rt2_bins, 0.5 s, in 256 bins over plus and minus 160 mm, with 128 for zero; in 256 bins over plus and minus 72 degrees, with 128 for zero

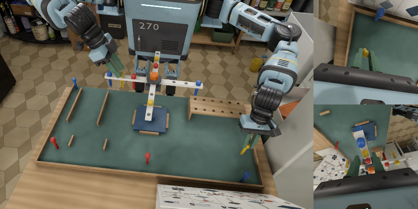R 469 -122 1123, 0 50 -86, -100 1 1, 33. L 606 388 942, 26 0 -96, 0 -100 0, 17. Base. Camera 1061 30 1630, -66 -1 -75, -8 99 7

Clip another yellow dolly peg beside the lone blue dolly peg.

0 105 67 129 122 128 165 150 114 101 220 128 128 128 234 128 128 128
